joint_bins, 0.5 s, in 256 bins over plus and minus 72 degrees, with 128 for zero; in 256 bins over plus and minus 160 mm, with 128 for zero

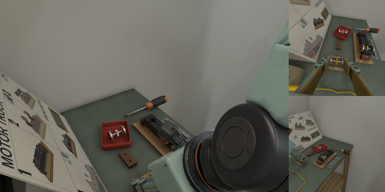R joints 8 53 104 112 -38 142, 791 -304 43, 0 -58 -82, -100 -1 0, 51. Torso joints 217. Camera 976 -64 477, -48 -69 -54, -82 57 0

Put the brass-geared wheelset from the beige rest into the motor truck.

128 120 129 135 126 118 61 128
